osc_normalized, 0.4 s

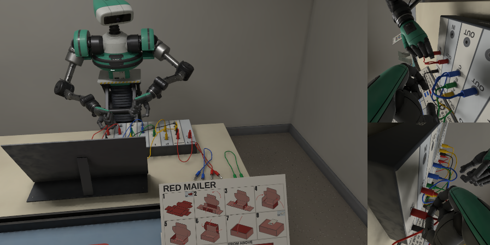R 620 -32 94, 88 3 -48, -1 100 3, 0, tips 17 41 105, 19 57 107, 7 45 63, -10 42 56, -22 42 51. L 614 136 153, 75 -12 -65, 15 99 0, 14, tips 17 -26 107, 17 -67 108, 6 -43 74, -10 -40 66, -21 -39 60. Base. Camera 2095 200 924, -87 10 -48, 11 99 0

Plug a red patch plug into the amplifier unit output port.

[0.002, 0.002, 0.043, 0.000, 0.000, 0.000, 1.00, -0.001, 0.016, -0.010, 0.000, -0.016, -0.010, 0.000, 0.000, 0.000, 0.000, 0.000, 0.000, 0.000, 0.000, 0.000, 0.000, 0.000, 0.000, 0.000, 0.000, 0.000, 0.70, 0.000, 0.000, 0.000, 0.000, 0.000, 0.000, 0.000, 0.000, 0.000, 0.000, 0.000, 0.000, 0.000, 0.000, 0.000, 0.000, 0.000, 0.000]
